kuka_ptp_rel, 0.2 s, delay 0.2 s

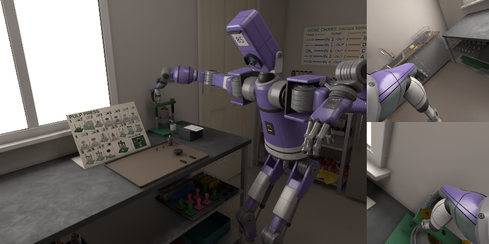R joints 106 100 -74 69 65 -68 43, 321 -768 226, 0 0 -100, 34 -94 0, 23, tips 14 27 124, 24 66 126, 6 64 125, -10 40 63. L joints 115 113 -60 123 96 -78 17, 329 452 322, 0 0 -100, -100 -9 0, 96, tips 15 12 123, 21 -106 124, 4 -106 125, -13 -107 122. Torso joints 433. Base. Camera 980 881 611, -44 -85 -29, -88 47 -3

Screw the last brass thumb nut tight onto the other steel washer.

R: PTP_REL {A1 1.28, A2 -8.64, A3 3.29, A4 -11.12, A5 -8.00, A6 -11.09, A7 12.64}
R: GRIP(9.5)
R: SET_thumb({thumb_x -1.9, thumb_y -13.9, thumb_z 3.6})
R: SET_index({index_x 1.3, index_y 7.4, index_z 2.6})
R: SET_middle({middle_x 0.3, middle_y 6.5, middle_z 1.9})
R: SET_ring({ring_x 0.0, ring_y 0.0, ring_z 1.8})
L: PTP_REL {A1 0.02, A2 0.05, A3 -0.02, A4 0.01, A5 0.03, A6 0.02, A7 -0.04}
